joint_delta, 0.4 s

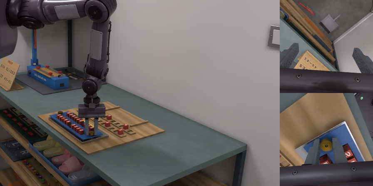R joints 54 113 -122 121 -25 -16 64, 106 -452 48, -1 0 -100, -35 94 0, 24. L joints -28 130 31 111 -72 30 136, 442 319 365, 0 0 -100, 0 100 0, 110. Torso joints 885. Base. Camera -1255 -801 683, 95 10 -31, 13 -99 5

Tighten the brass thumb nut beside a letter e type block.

R575518451495475499977477 L498501500499501499501500 B500500500
